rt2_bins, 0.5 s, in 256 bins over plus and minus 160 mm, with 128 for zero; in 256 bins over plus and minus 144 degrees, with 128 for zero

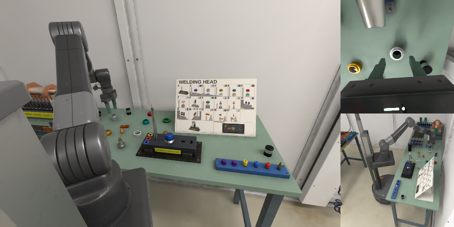R 730 45 79, 0 0 -100, 91 -42 0, 58. Base. Camera -247 -154 504, 87 -16 -46, -22 -97 -6

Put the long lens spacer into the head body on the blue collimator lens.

0 128 129 107 128 128 128 120 128 128 128
